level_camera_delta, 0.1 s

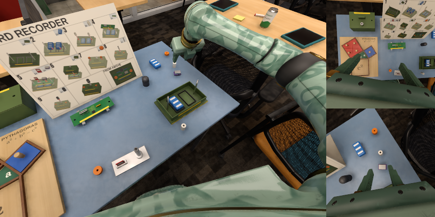R 75 362 494, -13 90 42, 95 0 30, 42. L -382 104 109, -13 94 32, 93 0 37, 110. Base. Camera 468, 0 84 54, 100 0 0

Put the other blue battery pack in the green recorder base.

R499502500500500500500 L500501500500500500500 B500500500
